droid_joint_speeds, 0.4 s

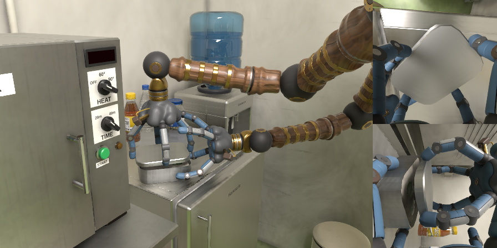R joints 69 34 -121 107 -61 -14 135, 654 74 944, 74 67 -3, 49 -51 71, 195, tips 0 -98 178, 127 0 168, 0 127 168, -93 2 178. L joints -58 61 84 98 -57 -100 -166, 690 116 936, 3 -7 -100, 66 75 -3, 169, tips 0 93 179, 70 -2 179, 0 -95 179, -69 -2 179. Torso joints 410. Camera 62 854 1352, 55 -77 -32, -81 -58 0

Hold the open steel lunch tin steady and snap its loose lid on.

[0.00, 0.00, 0.00, 0.00, 0.00, 0.00, 0.00, 0.03, 0.000, 0.000, 0.000, 0.000, 0.000, 0.000, 0.000, 0.000, 0.000, 0.000, 0.000, 0.000, -0.02, -0.01, 0.01, 0.03, 0.02, -0.01, -0.01, 0.21, 0.000, 0.000, 0.000, 0.000, 0.000, 0.000, 0.000, 0.000, 0.000, 0.000, 0.000, 0.000, 0.000]
